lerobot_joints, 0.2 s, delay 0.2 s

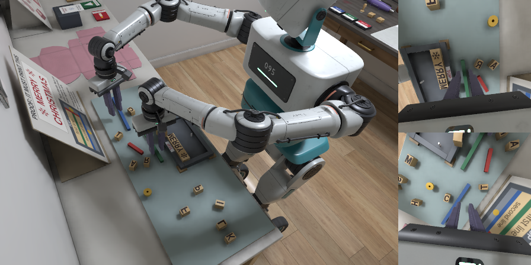R joints 102 36 -108 68 -77 84 94, 576 -279 874, 0 0 -100, 90 44 0, 24. L joints 96 -5 -102 61 -79 82 -22, 499 -68 846, 0 0 -100, 100 5 0, 24. Torso joints 288. Base. Camera 692 503 1626, -35 -56 -75, -88 47 7
{"right_j1.pos": 102.0, "right_j2.pos": 36.3, "right_j3.pos": -107.9, "right_j4.pos": 68.2, "right_j5.pos": -77.0, "right_j6.pos": 83.9, "right_j7.pos": 93.6, "right_grip.pos": 19, "left_j1.pos": 96.0, "left_j2.pos": -5.3, "left_j3.pos": -101.6, "left_j4.pos": 61.2, "left_j5.pos": -78.9, "left_j6.pos": 82.3, "left_j7.pos": -21.8, "left_grip.pos": 19, "t1.pos": 288.3, "forward.pos": 0.0, "left.pos": 0.0, "turn_left.pos": 0.0}

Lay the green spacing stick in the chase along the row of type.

{"right_j1.pos": 102.0, "right_j2.pos": 36.3, "right_j3.pos": -107.9, "right_j4.pos": 68.2, "right_j5.pos": -77.0, "right_j6.pos": 83.9, "right_j7.pos": 93.6, "right_grip.pos": 19, "left_j1.pos": 94.3, "left_j2.pos": -5.4, "left_j3.pos": -102.6, "left_j4.pos": 61.2, "left_j5.pos": -80.0, "left_j6.pos": 80.7, "left_j7.pos": -21.6, "left_grip.pos": 19, "t1.pos": 288.4, "forward.pos": 0.0, "left.pos": 0.0, "turn_left.pos": 0.0}
